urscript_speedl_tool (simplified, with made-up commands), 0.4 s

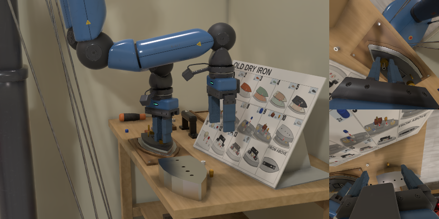R 140 353 1399, 0 100 0, 26 0 -97, 94. L -18 442 1583, 0 100 0, -74 0 67, 24. Base. Camera 1296, -1 22 98, 100 3 0

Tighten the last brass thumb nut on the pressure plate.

right: speedl(in_tool([0.000, 0.000, 0.000, 0.00, 0.00, 0.00]), a=5)
right: rq_move(0)
left: speedl(in_tool([0.001, 0.000, 0.000, 0.00, 0.00, 2.01]), a=5)
left: rq_move(255)
set_base([0.000, 0.000, 0.000])
